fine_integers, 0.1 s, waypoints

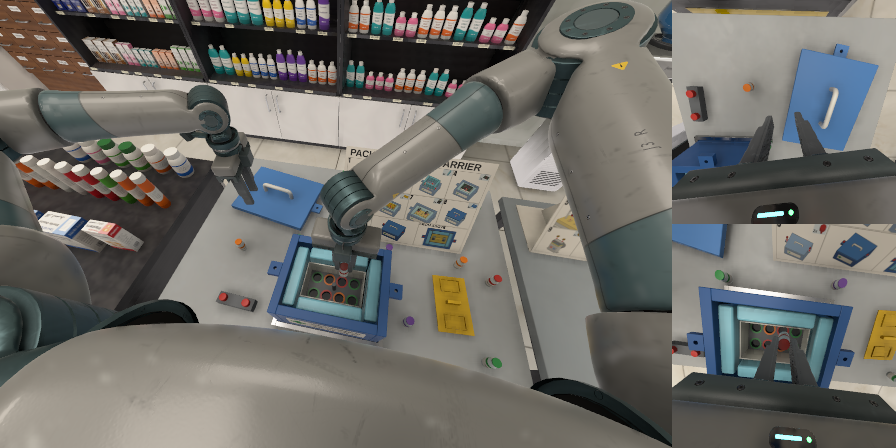R 334 32 166, 0 0 -100, -3 -100 0, 20. L 500 339 178, 0 0 -100, 99 16 0, 40. Base. Camera 123 15 695, 52 9 -85, 18 -98 0
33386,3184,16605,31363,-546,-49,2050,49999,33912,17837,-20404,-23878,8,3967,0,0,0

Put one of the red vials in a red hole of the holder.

32971,3428,11560,31423,-244,-53,1059,50027,33846,17836,-20476,-23811,-37,3967,-33,-6,4
